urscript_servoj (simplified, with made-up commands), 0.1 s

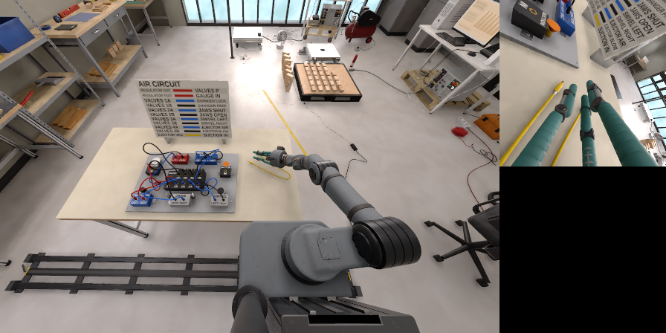R joints 84 -92 106 38 96 53 -66, 651 126 56, 50 75 -44, 25 36 90, 25. Torso joints 922. Base. Head 0 57. Camera 10 168 911, 54 0 -84, 0 -100 0
servoj([1.4700, -1.6141, 1.8522, 0.6716, 1.6769, 0.9170, -1.1591])
rq_move(206)
set_torso([0.922])
set_base([0.000, 0.000, 0.0000])
set_head([-0.0019, 0.9984])

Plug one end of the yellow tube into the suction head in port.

servoj([1.4871, -1.6587, 1.8054, 0.7328, 1.6733, 0.8515, -1.1242])
